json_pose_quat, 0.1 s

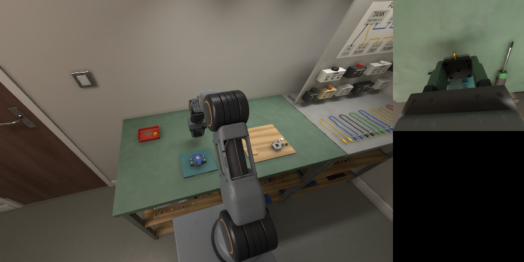R 568 -7 85, 0 0 -100, -2 -100 0, 48. Base. Head -15 47. Camera 17 146 715, 66 -18 -73, -26 -97 0
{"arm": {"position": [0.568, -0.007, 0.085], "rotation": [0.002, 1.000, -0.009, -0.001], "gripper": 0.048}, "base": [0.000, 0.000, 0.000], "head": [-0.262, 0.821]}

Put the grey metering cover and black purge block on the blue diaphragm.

{"arm": {"position": [0.533, 0.002, 0.113], "rotation": [0.002, 1.000, -0.004, -0.001], "gripper": 0.040}}
